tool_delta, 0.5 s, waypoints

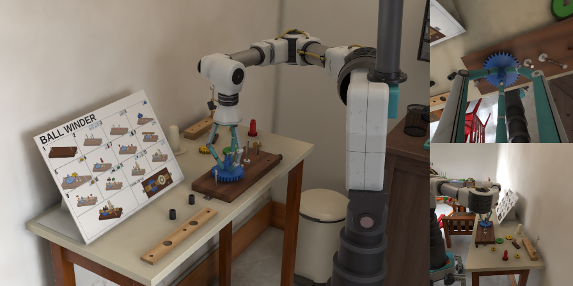R 44 808 1553, 0 100 0, 99 0 14, 16, tips 0 -13 200, 12 8 199, -14 8 200. Base. Camera 869, 0 43 90, 100 -1 0

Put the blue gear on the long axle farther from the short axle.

R500501501500500501513t500491500i506503500m494504500 B500500500
